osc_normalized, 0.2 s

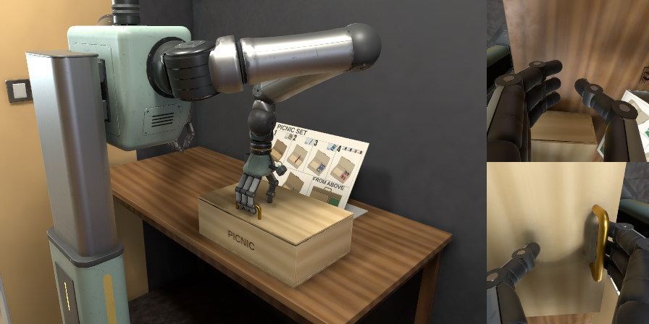R 317 -187 960, -4 -2 -100, -100 -1 4, 69, tips 0 -44 145, 23 43 147, 0 43 147, -23 43 147. L 384 285 1012, 0 0 -100, 100 2 0, 16, tips 0 18 145, 23 -16 147, 0 -16 146, -23 -16 146. Base. Camera -437 -922 1437, 65 69 -32, 73 -69 0

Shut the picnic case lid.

[0.003, -0.005, -0.005, 0.000, 0.000, 0.000, -0.08, 0.000, 0.000, 0.000, 0.000, 0.000, 0.000, 0.000, 0.000, 0.000, 0.000, 0.000, 0.000, 0.000, 0.000, 0.000, 0.000, 0.000, 0.000, 0.74, 0.000, 0.000, 0.000, 0.000, 0.000, 0.000, 0.000, 0.000, 0.000, 0.000, 0.000, 0.000, 0.000, 0.000, 0.000]
